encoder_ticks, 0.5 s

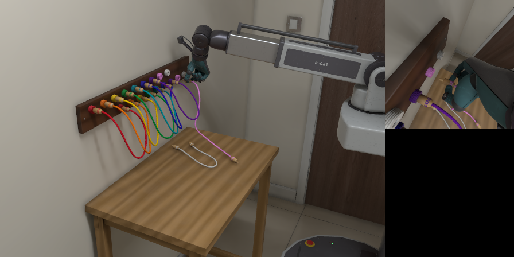R joints -12 98 161 -22 -88 114, 749 85 263, 36 30 -89, -6 -94 -34, 0, tips 17 36 105, 19 59 103, 7 33 70, -8 29 64, -17 31 56. Torso joints 703. Base. Camera 92 1529 784, 37 -83 -42, -91 -41 1
1911,3164,161,1799,1052,3348,0,17,36,105,19,59,103,7,33,70,-8,29,64,-17,31,56,703,0,0,2048

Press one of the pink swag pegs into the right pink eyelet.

1915,3162,166,1798,1057,3345,0,20,50,96,22,45,94,7,32,69,-9,28,61,-17,31,55,703,0,0,2048
